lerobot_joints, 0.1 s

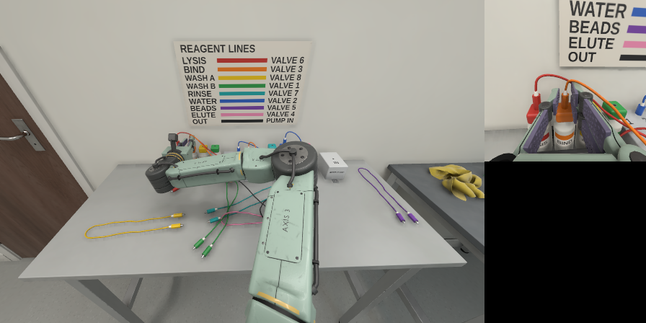R joints 18 104 -101 110 14 -85 -76, 853 286 1006, 99 5 -9, 5 -100 2, 20. Torso joints 617. Base. Head 6 36. Camera 243 9 1363, 81 8 -58, 10 -100 0
{"j1.pos": 18.1, "j2.pos": 104.3, "j3.pos": -101.3, "j4.pos": 110.1, "j5.pos": 14.1, "j6.pos": -84.9, "j7.pos": -76.1, "grip.pos": 16, "t1.pos": 617.2, "forward.pos": 0.0, "left.pos": 0.0, "turn_left.pos": 0.0, "pan.pos": 5.7, "tilt.pos": 35.6}

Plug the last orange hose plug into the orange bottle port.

{"j1.pos": 18.2, "j2.pos": 104.3, "j3.pos": -101.3, "j4.pos": 110.7, "j5.pos": 14.1, "j6.pos": -85.4, "j7.pos": -76.0, "grip.pos": 21, "t1.pos": 617.2, "forward.pos": 0.0, "left.pos": 0.0, "turn_left.pos": 0.0, "pan.pos": 5.7, "tilt.pos": 35.7}
